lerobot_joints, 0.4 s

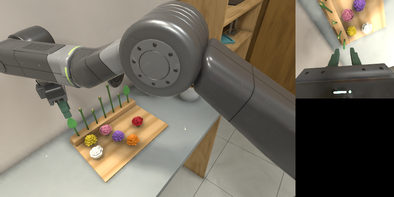R joints -53 68 22 0 89 132, 556 557 162, 0 0 -100, -98 -20 0, 30. Torso joints 506. Camera 73 385 541, 76 -16 -63, -26 -96 -6
{"j1.pos": -53.4, "j2.pos": 68.3, "j3.pos": 22.4, "j4.pos": -0.3, "j5.pos": 89.3, "j6.pos": 131.8, "grip.pos": 27, "t1.pos": 506.1}

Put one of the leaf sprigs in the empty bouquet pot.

{"j1.pos": -53.4, "j2.pos": 70.2, "j3.pos": 25.2, "j4.pos": -0.2, "j5.pos": 84.5, "j6.pos": 131.8, "grip.pos": 27, "t1.pos": 506.1}
